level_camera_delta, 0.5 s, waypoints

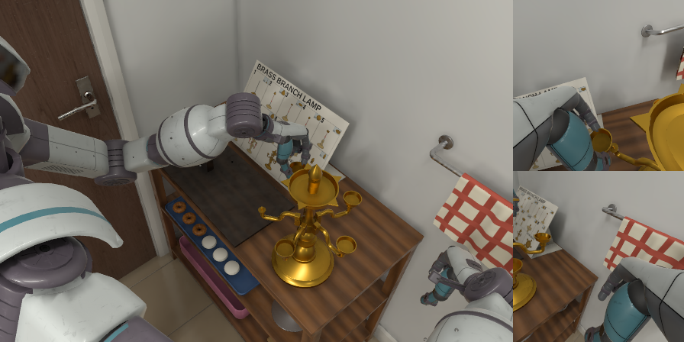R 392 895 478, -23 97 13, 46 -1 89, 34, tips 21 20 153, 21 96 155, 9 54 93. L 111 868 812, 21 96 -17, -66 1 -75, 24, tips 22 -27 153, 23 -87 154, 9 -56 79. Base. Camera 1117, 0 74 67, 100 0 0

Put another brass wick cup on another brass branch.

R500500500500500500499t500501500i500500500m500501500 L513499486499506500485t501488497i501513498m500500500 B500500500
